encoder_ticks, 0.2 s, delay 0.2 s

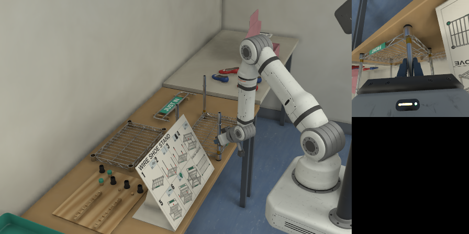R joints 22 52 129 0 -51 0, 563 -205 107, 71 -29 -64, 38 93 0, 15. Torso joints 592. Base. Camera -208 1218 1196, 50 -70 -51, -83 -56 -3
2300,2636,3516,2048,1466,2048,15,592,0,0,2048

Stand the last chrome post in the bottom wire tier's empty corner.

2300,2637,3515,2048,1466,2048,31,592,0,0,2048
